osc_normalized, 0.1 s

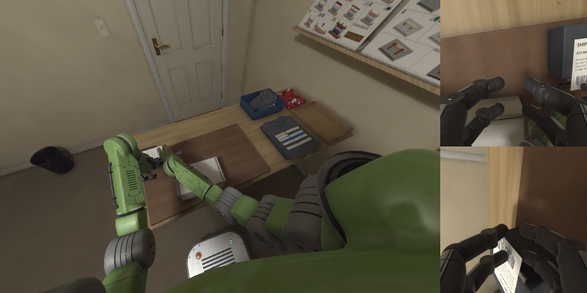R 670 128 866, 79 25 -56, -54 -16 -83, 13, tips 19 -14 147, 18 15 147, -18 15 147, -18 -15 147. L 510 187 952, 14 -1 -99, 99 -7 14, 22, tips 19 19 146, 18 -19 147, -18 -19 147, -18 19 147. Base. Camera 102 -23 1593, 56 -20 -81, -33 -94 0

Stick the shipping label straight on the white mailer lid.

[0.000, 0.000, 0.000, 0.000, 0.000, 0.000, 0.94, 0.000, 0.010, 0.000, 0.000, -0.009, 0.000, 0.000, -0.009, 0.000, 0.000, 0.009, 0.000, 0.000, 0.000, 0.000, 0.000, 0.000, 0.000, 0.65, 0.000, 0.000, 0.000, 0.000, 0.000, 0.000, 0.000, 0.000, 0.000, 0.000, 0.000, 0.000, 0.000, 0.000, 0.000]
